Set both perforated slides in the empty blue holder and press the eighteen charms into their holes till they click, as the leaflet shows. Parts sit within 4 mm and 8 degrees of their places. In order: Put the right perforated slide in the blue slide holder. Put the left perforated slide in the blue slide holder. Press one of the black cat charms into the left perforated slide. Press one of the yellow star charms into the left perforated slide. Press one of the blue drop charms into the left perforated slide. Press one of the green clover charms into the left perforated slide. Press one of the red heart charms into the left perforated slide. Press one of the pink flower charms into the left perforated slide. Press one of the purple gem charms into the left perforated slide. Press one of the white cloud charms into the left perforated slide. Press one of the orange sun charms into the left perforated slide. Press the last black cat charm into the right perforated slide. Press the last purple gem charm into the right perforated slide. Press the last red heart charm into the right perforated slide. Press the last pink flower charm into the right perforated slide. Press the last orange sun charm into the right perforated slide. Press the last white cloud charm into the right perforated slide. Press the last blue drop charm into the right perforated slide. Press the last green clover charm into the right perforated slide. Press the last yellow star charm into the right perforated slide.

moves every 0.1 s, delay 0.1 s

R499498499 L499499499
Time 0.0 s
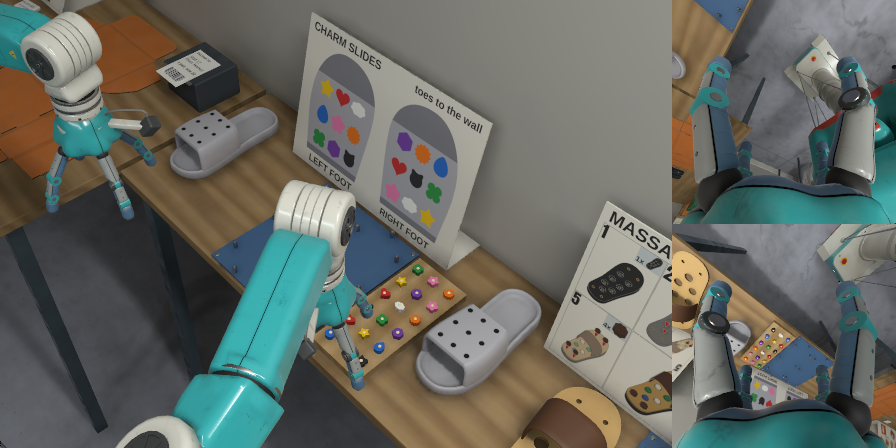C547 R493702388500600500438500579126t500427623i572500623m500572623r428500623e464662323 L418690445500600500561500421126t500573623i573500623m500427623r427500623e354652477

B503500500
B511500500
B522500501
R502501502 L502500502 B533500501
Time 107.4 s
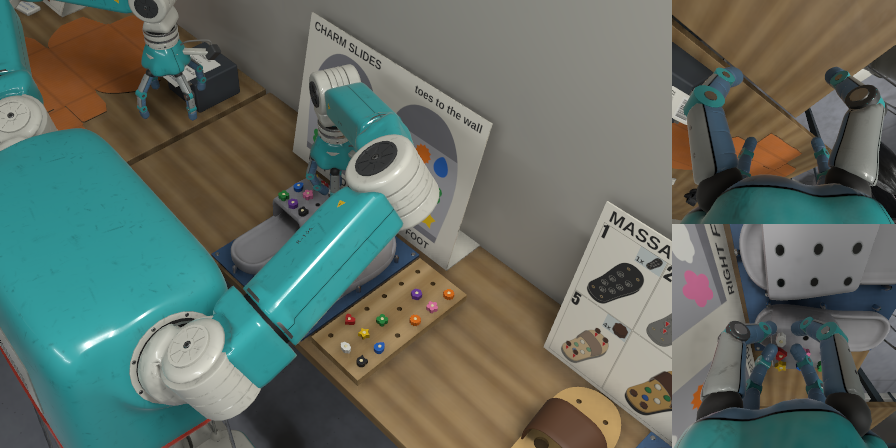C547 R499743493500600501400500506026t500480623i520500623m500520623r480500623e519674423 L422732545500600500566500425108t500561623i561500623m500439623r439500623e350676554

R525499455
R525500455e519492457
R525499455
R524498456
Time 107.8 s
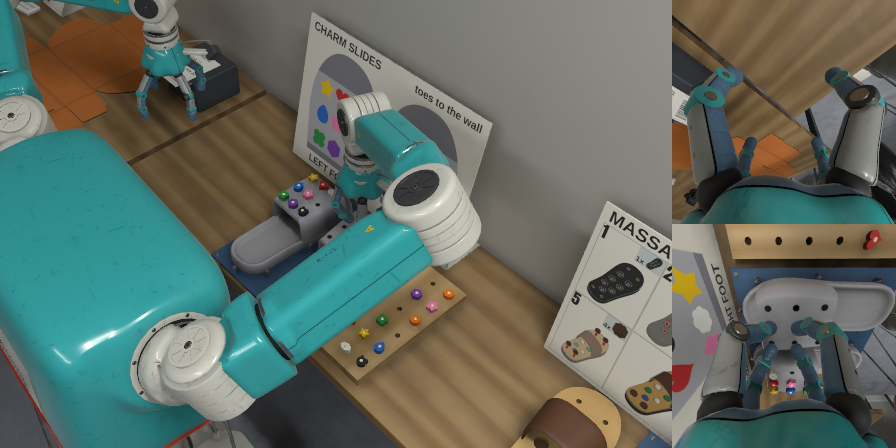C547 R511743474500600501400500506026t500480623i520500623m500520623r480500624e529670404 L422732545500600500566500425108t500561623i561500623m500439623r439500623e350676554

R524499455
R524501456
R524507457
R522515460
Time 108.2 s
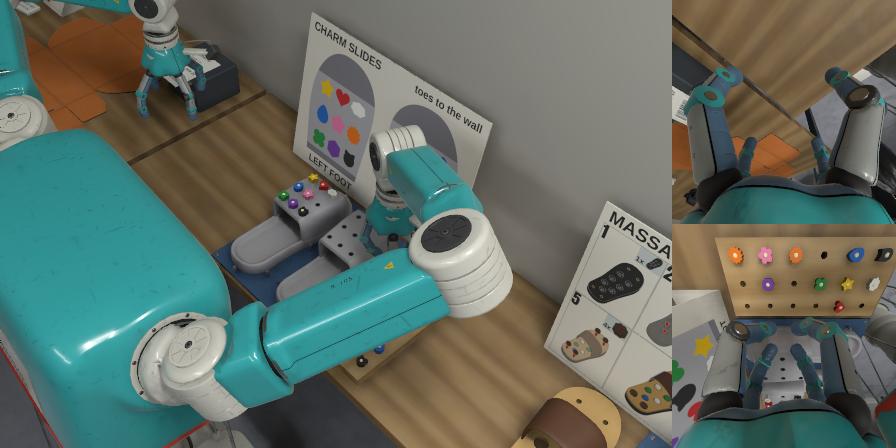C547 R522744455500600501400500506026t500480623i520500623m500520623r480500624e534671384 L422732545500600500566500425108t500561623i561500623m500439623r439500623e350676554

R517527469
R511535480e505514489
R506532490
R502525495
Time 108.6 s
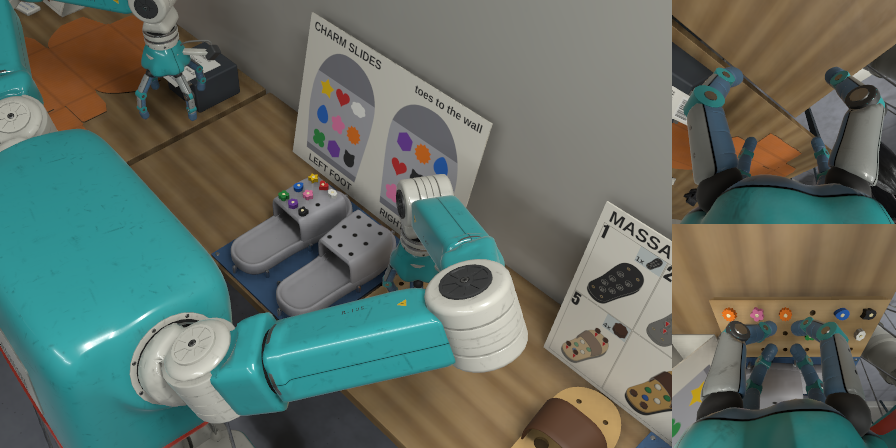C547 R529757444500600500400500506026t500480623i520500623m500520623r480500624e536677377 L422732545500600500566500425108t500561623i561500623m500439623r439500623e350677554

R500517498
R499510499
R499505500
hold
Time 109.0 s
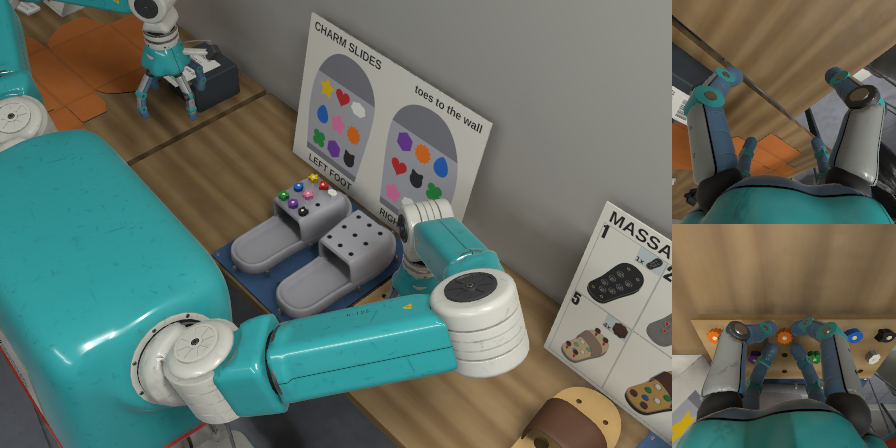C547 R530764443500600500400500506026t500480623i520500623m500520623r480500624e537679378 L422732545500600500566500425108t500561623i561500623m500439623r439500623e350676554

hold
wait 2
Rt500505500i496500500m500495500r506500500
hold
Rt500505500i496500500m500495500r506500499
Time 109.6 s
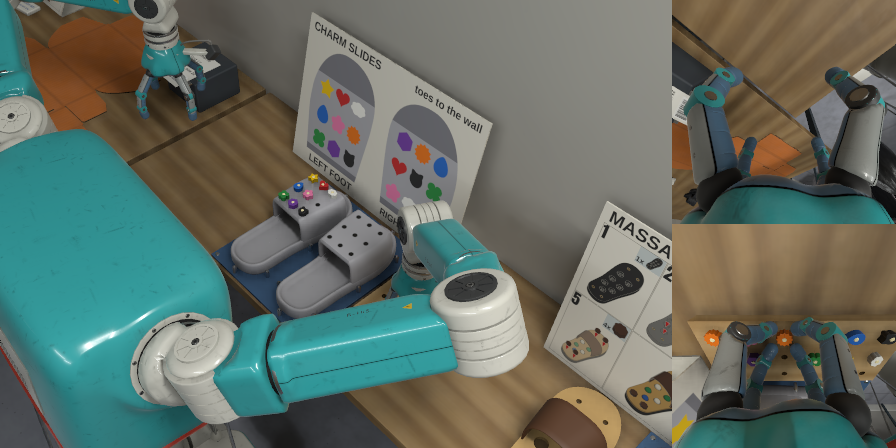C547 R529764443500600500400500506020t500484623i517500623m500517623r483500624e537680378 L422732545500600500566500425108t500561623i561500623m500439623r439500623e350676554

Rt500505500i495500500m500495500r506500499
Rt500505500i495500500m500495500r506500500
Rt500502499i499500499m500498499r502500499
Rt500505497i494500497m500492496r507500496
Rt500508495i490500494m500488493r511500493
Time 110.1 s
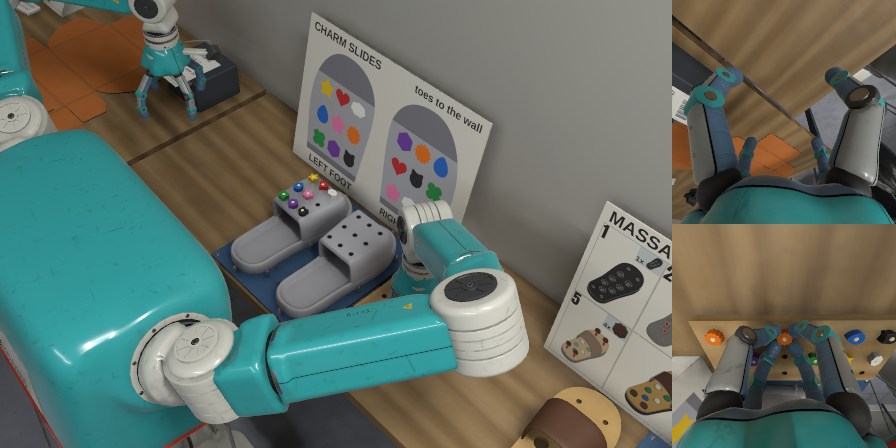C547 R530764443500600500400500506016t500486624i516500624m500515624r486500624e537679378 L422732545500600500566500425108t500561623i561500623m500439623r439500623e350676554

R500496499m500489494
R500490500t500507496r510500495
R498479501i491500496m500490495
R497467503
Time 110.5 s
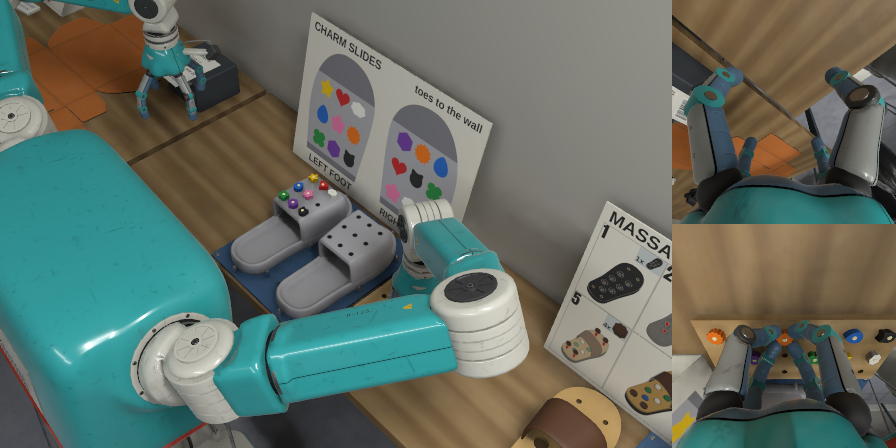C547 R530761443500600500400500506014t500486623i515500622m500514623r487500623e536678377 L422732545500600500566500425108t500561623i561500623m500439623r439500623e350677554

R492461510
R484462520
R476471530e493484529
R471482538e492488540
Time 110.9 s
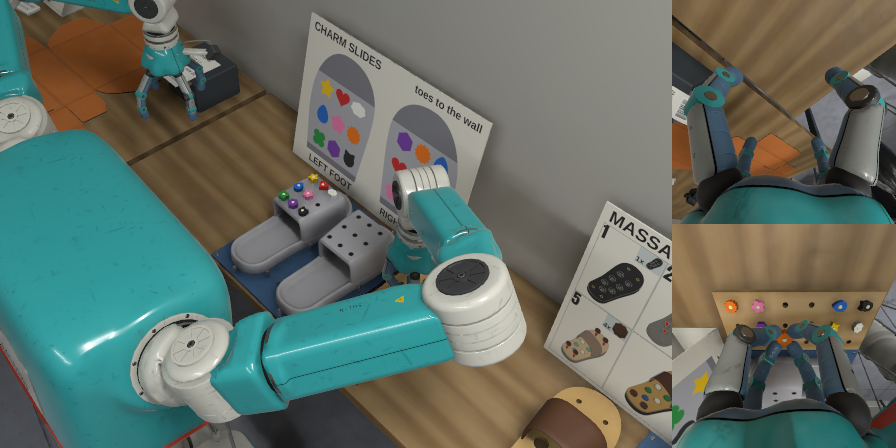C547 R525746449500600501400500506014t500486623i515500623m500514623r487500623e534671382 L422732545500600500566500425108t500561623i561500623m500439623r439500623e350676554

R469492541e491493545
R468497541
R468498542
R468499541
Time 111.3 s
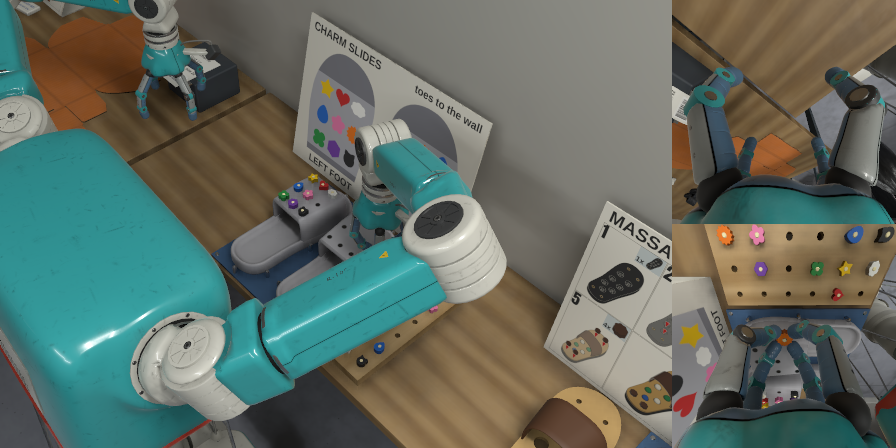C547 R511743467500600500400500506014t500486623i515500623m500514623r487500623e528669403 L422732545500600500566500425108t500561623i561500623m500439623r439500623e350676554

R468499541
R468498541
R470498539
R472499536
